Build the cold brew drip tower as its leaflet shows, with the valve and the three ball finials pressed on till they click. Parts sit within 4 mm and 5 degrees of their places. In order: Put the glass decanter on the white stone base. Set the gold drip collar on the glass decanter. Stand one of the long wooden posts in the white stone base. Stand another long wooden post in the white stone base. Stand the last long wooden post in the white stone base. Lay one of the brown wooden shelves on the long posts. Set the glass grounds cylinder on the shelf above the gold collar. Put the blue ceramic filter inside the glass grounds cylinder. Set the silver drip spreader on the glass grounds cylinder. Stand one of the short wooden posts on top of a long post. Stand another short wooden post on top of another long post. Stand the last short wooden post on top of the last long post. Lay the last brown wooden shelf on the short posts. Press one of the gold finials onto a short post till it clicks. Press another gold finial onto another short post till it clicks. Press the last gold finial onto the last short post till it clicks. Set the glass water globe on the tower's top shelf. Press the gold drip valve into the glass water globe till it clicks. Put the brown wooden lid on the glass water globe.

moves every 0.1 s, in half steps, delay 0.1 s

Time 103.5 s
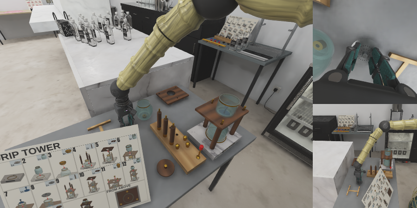C540 R458647387500600500416500445034e535502358

hold
hold
hold
hold
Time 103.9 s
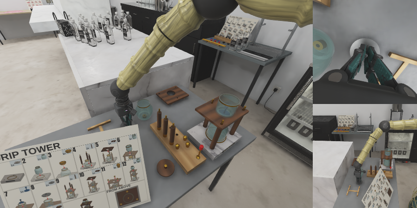C540 R458647387500600500416500445008e535502358

hold
hold
R500486498
R501468498
R504438499
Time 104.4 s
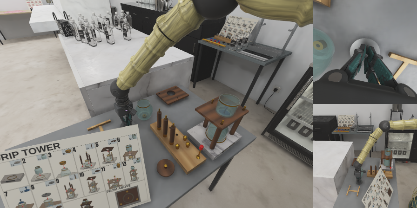C540 R458646387500600500416500445008e535501358

R508416498e520430514
R516402498
R530400495
R543402491
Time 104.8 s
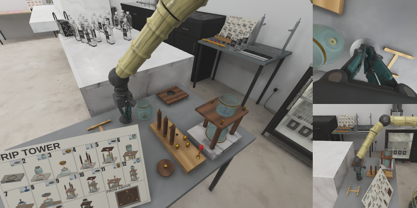C540 R460629387500600500416500445008e539486360

R555406491
R567414488e557406513
R577424485e563412511
R587436485e564416507
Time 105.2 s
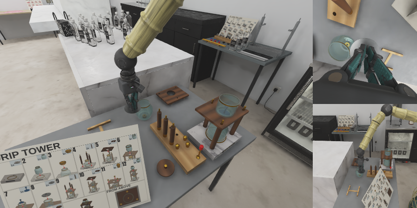C540 R471609384499600500416500445008e549463362

R591442484e565420505
R595446483e566424502
R594450481e565428498
R596452481e567434498
